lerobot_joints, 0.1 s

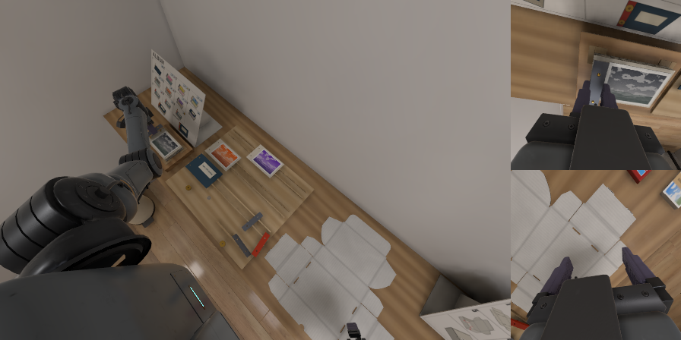R joints -42 3 13 136 -3 -78 31, 251 -356 131, 27 -20 -94, -56 -83 2, 94. L joints 14 34 67 52 16 -89 -84, 211 802 95, -1 0 -100, 3 -100 0, 23. Torso joints 577. Base. Head 47 66. Camera 201 43 867, 28 30 -91, 73 -68 0
{"right_j1.pos": -42.2, "right_j2.pos": 2.7, "right_j3.pos": 12.7, "right_j4.pos": 136.0, "right_j5.pos": -2.8, "right_j6.pos": -77.9, "right_j7.pos": 30.8, "right_grip.pos": 100, "left_j1.pos": 13.6, "left_j2.pos": 33.7, "left_j3.pos": 66.6, "left_j4.pos": 52.5, "left_j5.pos": 15.5, "left_j6.pos": -88.5, "left_j7.pos": -84.3, "left_grip.pos": 24, "t1.pos": 577.5, "forward.pos": 0.0, "left.pos": 0.0, "turn_left.pos": 0.0, "pan.pos": 46.9, "tilt.pos": 66.0}

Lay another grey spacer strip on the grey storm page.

{"right_j1.pos": -42.2, "right_j2.pos": 2.6, "right_j3.pos": 12.8, "right_j4.pos": 136.1, "right_j5.pos": -2.8, "right_j6.pos": -77.9, "right_j7.pos": 30.8, "right_grip.pos": 100, "left_j1.pos": 13.7, "left_j2.pos": 33.8, "left_j3.pos": 66.7, "left_j4.pos": 51.6, "left_j5.pos": 15.4, "left_j6.pos": -87.7, "left_j7.pos": -84.2, "left_grip.pos": 15, "t1.pos": 577.4, "forward.pos": 0.1, "left.pos": -0.1, "turn_left.pos": 0.0, "pan.pos": 46.9, "tilt.pos": 66.0}
